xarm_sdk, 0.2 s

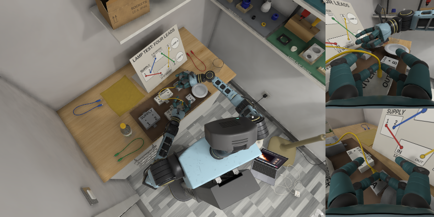R 583 -114 93, 39 85 -35, 91 -42 -1, 66, tips 19 -41 131, 19 41 131, -19 5 125, -19 -6 125. L 435 -77 103, 70 -71 -11, -71 -70 2, 67, tips 19 42 131, 19 -41 131, -19 -9 126, -19 9 126. Base. Camera 44 251 1260, 32 -15 -94, -41 -91 0
right.set_servo_cartesian([582.9, -113.9, 92.7, -177.6, -69.2, 62.7])
right.set_gripper_position(504)
right.move_thumb(18.6, -41.3, 131.2)
right.move_index(18.6, 41.1, 131.2)
right.move_middle(-18.6, 5.5, 124.9)
right.move_ring(-18.6, -5.8, 125.3)
left.set_servo_cartesian([434.5, -76.8, 103.2, 171.9, -83.7, -37.4])
left.set_gripper_position(507)
left.move_thumb(18.6, 41.6, 130.9)
left.move_index(18.6, -41.2, 131.3)
left.move_middle(-18.6, -8.7, 126.4)
left.move_ring(-18.6, 8.6, 126.4)
base.move(0.0, 0.0, 0.0)

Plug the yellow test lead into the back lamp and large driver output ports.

right.set_servo_cartesian([583.7, -114.1, 92.4, -177.5, -69.2, 62.6])
right.set_gripper_position(507)
right.move_thumb(18.6, -41.8, 131.1)
right.move_index(18.6, 41.0, 131.2)
right.move_middle(-18.6, -4.4, 119.1)
right.move_ring(-18.6, 4.6, 119.2)
left.set_servo_cartesian([434.8, -76.3, 100.0, 172.1, -83.4, -37.5])
left.set_gripper_position(506)
left.move_thumb(18.6, 41.8, 131.0)
left.move_index(18.6, -40.7, 131.0)
left.move_middle(-18.6, 4.2, 119.1)
left.move_ring(-18.6, -4.3, 119.1)
base.move(0.0, 0.1, 0.0)
